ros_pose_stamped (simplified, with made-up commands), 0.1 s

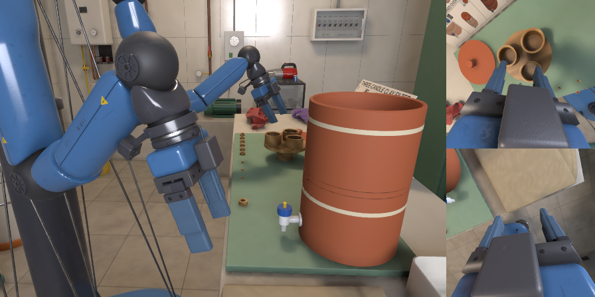R 426 -302 988, 34 -6 -94, -9 -100 3, 75. L 497 423 975, 47 6 -88, -48 -82 -31, 56. Base. Camera 515 -649 1223, -19 92 -33, 98 19 -1
right_pose: {position: {x: 0.4264, y: -0.3016, z: 0.9884}, orientation: {x: 0.984, y: -0.041, z: 0.175, w: 0.021}}
right_gripper: {position: 0.0752}
left_pose: {position: {x: 0.4975, y: 0.4227, z: 0.9751}, orientation: {x: -0.928, y: 0.280, z: -0.223, w: 0.100}}
left_gripper: {position: 0.0557}
base: {forward: 0.0000, left: 0.0000, turn_left: 0.000}

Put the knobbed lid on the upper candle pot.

right_pose: {position: {x: 0.4264, y: -0.3014, z: 0.9885}, orientation: {x: 0.984, y: -0.041, z: 0.175, w: 0.021}}
left_pose: {position: {x: 0.5030, y: 0.4763, z: 0.9756}, orientation: {x: -0.943, y: 0.210, z: -0.241, w: 0.091}}
base: {forward: 0.0001, left: 0.0002, turn_left: 0.001}
